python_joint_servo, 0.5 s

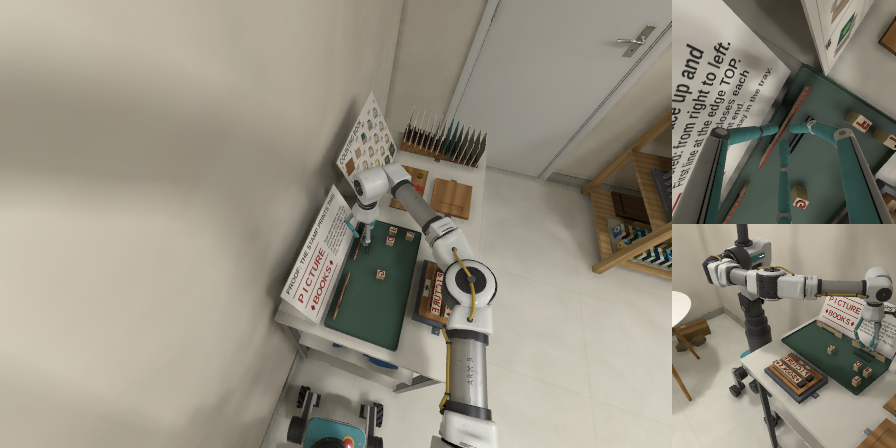R joints 106 7 -103 45 -77 86 -45, 719 27 43, 0 0 -100, -13 -99 0, 20, tips 0 -17 199, 14 8 199, -14 8 199. Torso joints 227. Camera 188 11 936, 53 11 -84, 20 -98 0
arm.servo_j([1.852, 0.114, -1.800, 0.789, -1.341, 1.500, -0.788])
arm.gripper.move(0.020)
arm.move_thumb(0.000, -0.017, 0.199)
arm.move_index(0.014, 0.008, 0.199)
arm.move_middle(-0.014, 0.008, 0.199)
torso.move(0.227)

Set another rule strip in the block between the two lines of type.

arm.servo_j([1.842, 0.116, -1.802, 0.792, -1.346, 1.489, -0.786])
arm.gripper.move(0.015)
arm.move_thumb(0.000, -0.014, 0.199)
arm.move_index(0.011, 0.006, 0.199)
arm.move_middle(-0.011, 0.007, 0.199)
